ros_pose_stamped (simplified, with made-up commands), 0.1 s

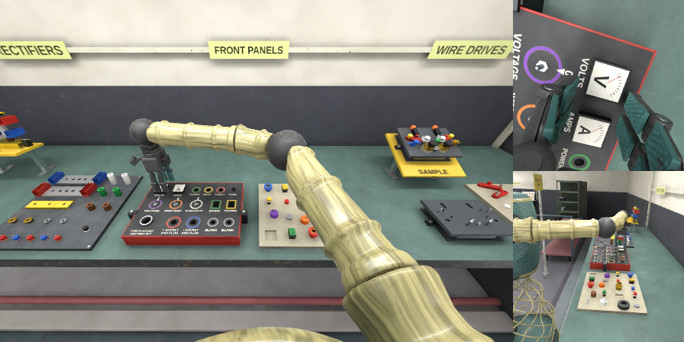R 803 224 893, 1 -1 -100, 98 -21 1, 56. Base. Head -12 38. Camera 123 -17 1432, 77 -16 -61, -21 -98 0
pose: {position: {x: 0.8031, y: 0.2244, z: 0.8931}, orientation: {x: 0.778, y: 0.628, z: 0.002, w: 0.005}}
gripper: {position: 0.0562}
base: {forward: 0.0000, left: 0.0000, turn_left: 0.000}
head: {pan: -0.209, tilt: 0.668}

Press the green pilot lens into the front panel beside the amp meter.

pose: {position: {x: 0.7858, y: 0.1800, z: 0.8983}, orientation: {x: 0.778, y: 0.628, z: 0.000, w: 0.003}}
head: {pan: -0.208, tilt: 0.668}
